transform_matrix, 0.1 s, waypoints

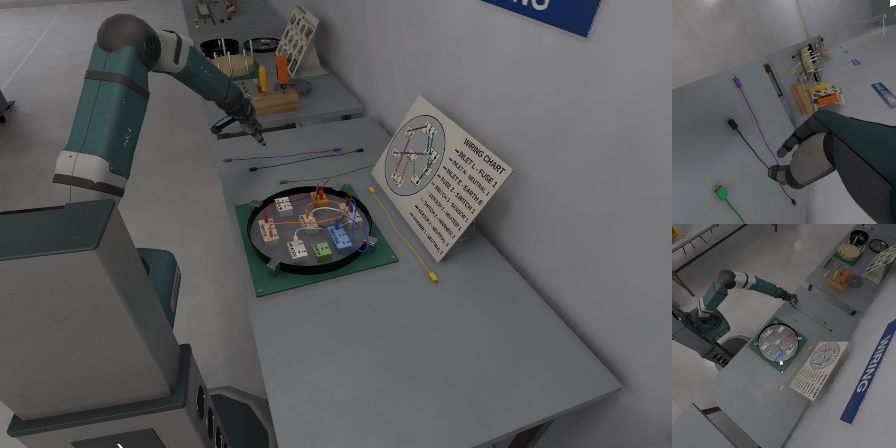R 652 -297 152, 3 -43 -90, 100 7 0, 7, tips 15 32 124, 16 63 125, 7 44 74. Base. Camera -512 -325 766, 75 -14 -65, -18 -98 0
matrix: -0.069 0.997 0.029 0.652 0.898 0.075 -0.434 -0.297 -0.435 -0.004 -0.901 0.152; gripper: 0.007; thumb: 0.015 0.032 0.124; index: 0.016 0.063 0.125; middle: 0.007 0.044 0.074
base: 0.000 0.000 0.000

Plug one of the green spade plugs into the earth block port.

matrix: -0.069 0.997 0.029 0.650 0.898 0.075 -0.434 -0.300 -0.435 -0.004 -0.901 0.147; gripper: 0.008; thumb: 0.015 0.029 0.124; index: 0.015 0.064 0.125
